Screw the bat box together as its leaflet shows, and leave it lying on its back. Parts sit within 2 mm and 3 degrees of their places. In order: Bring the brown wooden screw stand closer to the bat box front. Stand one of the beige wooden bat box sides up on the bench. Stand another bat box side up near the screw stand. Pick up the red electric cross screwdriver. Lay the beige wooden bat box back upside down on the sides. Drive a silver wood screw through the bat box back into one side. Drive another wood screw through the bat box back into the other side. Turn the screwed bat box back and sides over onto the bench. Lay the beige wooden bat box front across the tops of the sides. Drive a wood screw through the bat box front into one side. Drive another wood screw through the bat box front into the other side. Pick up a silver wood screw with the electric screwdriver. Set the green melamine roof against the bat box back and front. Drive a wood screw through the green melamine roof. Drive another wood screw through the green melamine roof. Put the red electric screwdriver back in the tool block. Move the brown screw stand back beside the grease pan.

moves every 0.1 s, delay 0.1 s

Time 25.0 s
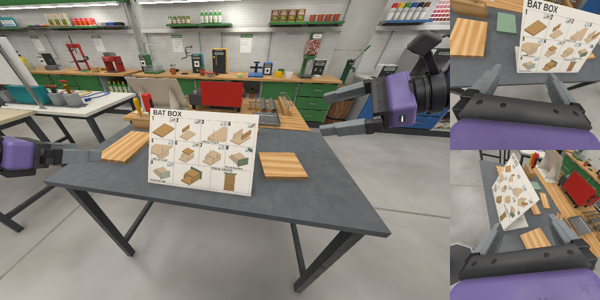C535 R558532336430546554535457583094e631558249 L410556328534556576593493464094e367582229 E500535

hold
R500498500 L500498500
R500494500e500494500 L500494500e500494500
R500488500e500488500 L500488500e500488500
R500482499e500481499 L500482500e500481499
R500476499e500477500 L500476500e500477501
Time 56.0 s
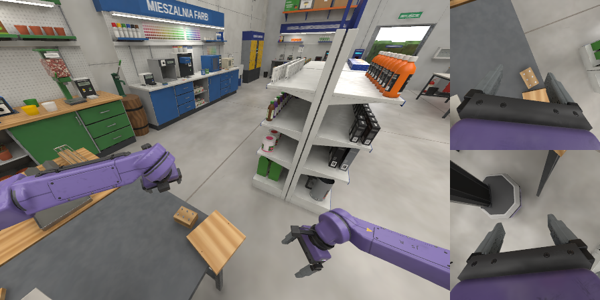C535 R558653303461592494486500599090e634577248 L443599343479587545592501540087e382558273 E500535

L487453498500520500500
L491468498500514500500
L496484499
hold
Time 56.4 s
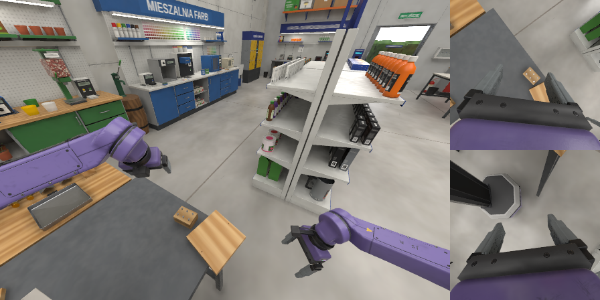C535 R558653304461592494486500599090e634577248 L439585342490587548598501518087e379557267 E500535

hold
hold
hold
B500500493
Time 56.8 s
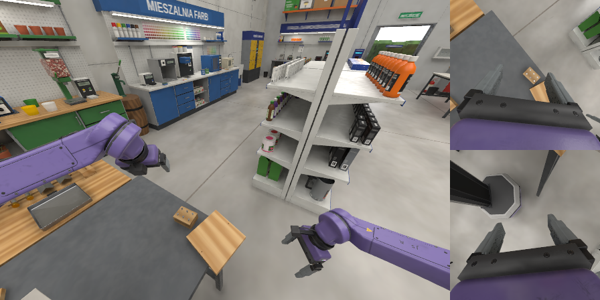C535 R558653303461592494486500599090e633577247 L439584342490587548598501518087e379556267 E500535

B500500481
B500500466
L502500501 B500500453
R502500499 B500500441
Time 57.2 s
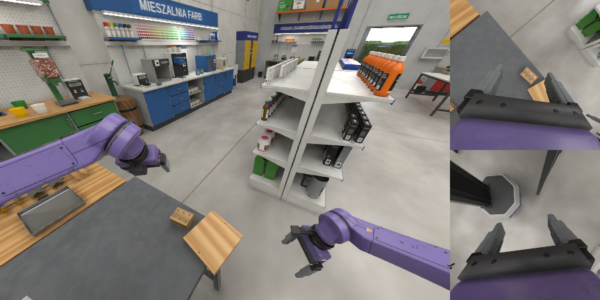C535 R559653303461592494486500599090e635577245 L439585342490587548598501518087e380556269 E500535

L502500501 B500500432
R501500499 B500500425
L501500500 B500500420
B500500418
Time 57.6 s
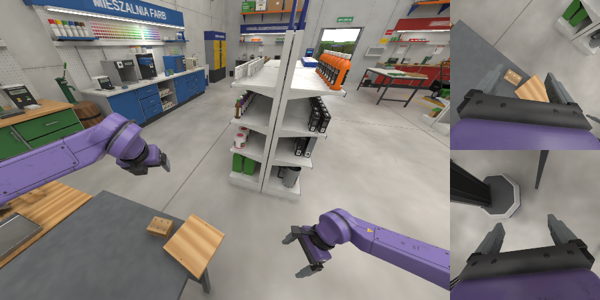C535 R559653303461592494486500599090e635577243 L439585343490587548598501518087e381556271 E500535

B500500419
B500500423
B500500429
B500500438
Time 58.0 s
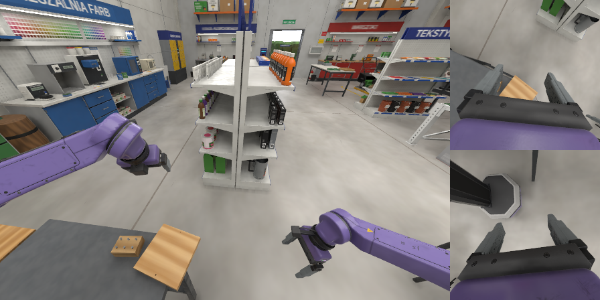C535 R559653303461592494486500599090e634577244 L439585342490587548598501518087e380556270 E500535

B500500448
B500500461
L498500499 B500500475
B499500489
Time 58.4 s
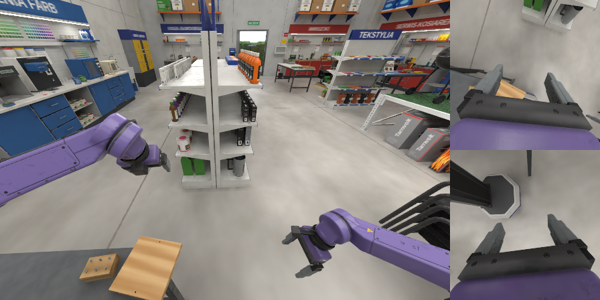C535 R559653303461592494486500599090e634577246 L439585343490587548598502518087e379556268 E500535

R498499501 L497500499 B495500498
B486500501
L499499498 B475500501
R500499497 B464500500
